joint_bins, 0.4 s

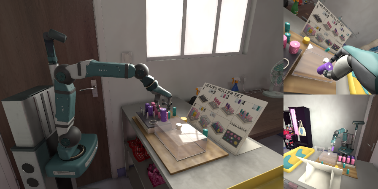R joints -4 0 95 48 0, 566 48 210, 0 0 -100, 100 7 0, 15, tips 15 25 124, 15 66 125, 6 45 63. Torso joints 411. Base. Camera 501 -704 550, -6 95 -32, 100 5 -2

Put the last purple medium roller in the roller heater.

92 116 147 122 127 0 128 128 128 128 128 128 128 128 128 128 128 128 128
